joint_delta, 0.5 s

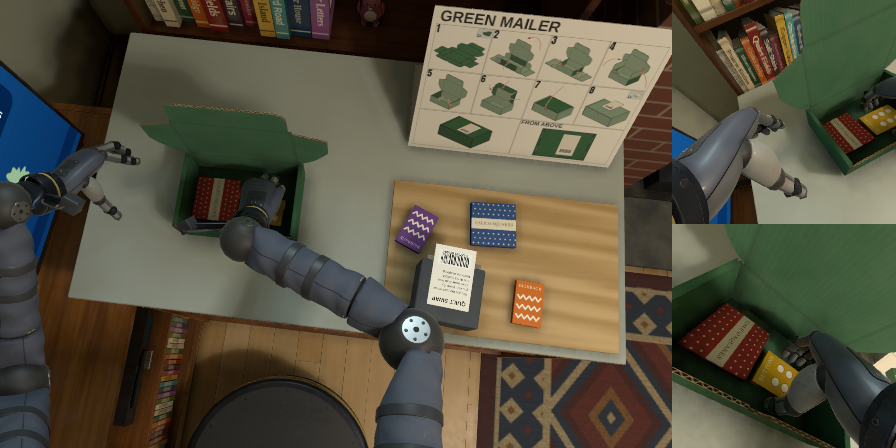R joints 70 5 -90 72 36 -71 76, 617 62 181, 0 0 -100, 100 1 0, 67, tips 15 5 125, 21 87 126, 4 87 126, -12 87 121, -28 88 109. L joints 33 30 -1 94 48 -87 11, 604 295 288, -2 -34 -94, -100 7 0, 93, tips 15 8 124, 21 -98 126, 4 -102 126, -12 -103 122, -28 -100 105. Torso joints 651. Base. Camera 351 -127 1214, 24 3 -97, 11 -99 0

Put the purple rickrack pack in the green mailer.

R517505515520514476492501t500500500i500501500m500501500r500501500l500503500 L500500500501500500500501t500500501i500496499m500500500r500500500l500499499 B500500500
